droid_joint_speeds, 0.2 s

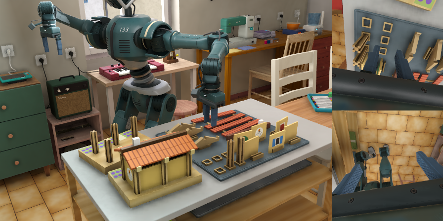R joints 129 57 -103 120 -62 97 -118, 350 -225 356, 0 0 -100, 0 -100 0, 110. L joints 73 99 -79 75 -86 85 -42, 286 678 185, 0 -1 -100, -30 -95 0, 31. Torso joints 408. Base. Camera 1275 1344 718, -69 -62 -38, -65 76 -4

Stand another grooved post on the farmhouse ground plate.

[0.00, 0.00, 0.00, 0.00, 0.00, 0.00, 0.00, 0.00, -0.11, -0.35, 0.00, -1.15, 0.06, -0.06, -0.92, 0.72, 0.000, 0.000, 0.000, 0.00]
